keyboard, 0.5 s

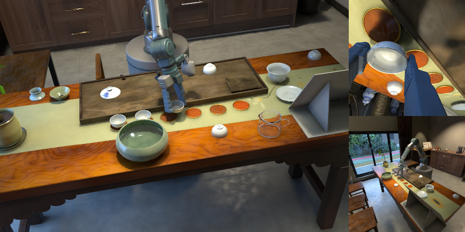R -28 949 1310, 27 94 -20, 71 -5 71, 65. Base. Camera 977, -4 61 79, 100 6 0

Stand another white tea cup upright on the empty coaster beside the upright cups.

> a23 f25 s4 k1 e2 l3 x10
